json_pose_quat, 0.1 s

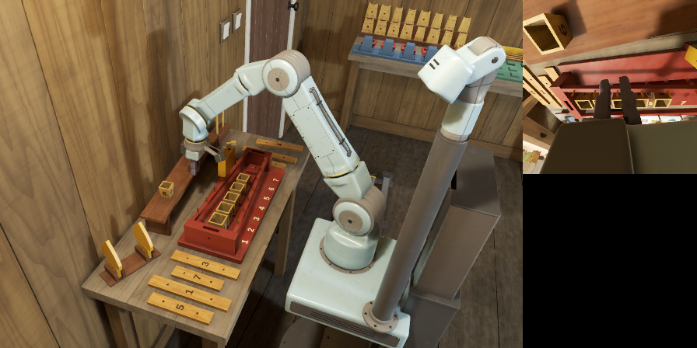R 584 -46 159, 4 10 -99, 8 -99 -9, 13. Base. Camera 59 870 979, 24 -75 -62, -94 -35 5
{"arm": {"position": [0.584, -0.046, 0.159], "rotation": [0.048, -0.998, -0.038, -0.022], "gripper": 0.013}, "base": [0.000, 0.000, 0.000]}

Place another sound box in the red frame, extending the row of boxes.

{"arm": {"position": [0.619, -0.011, 0.166], "rotation": [0.049, -0.998, -0.046, -0.010]}}
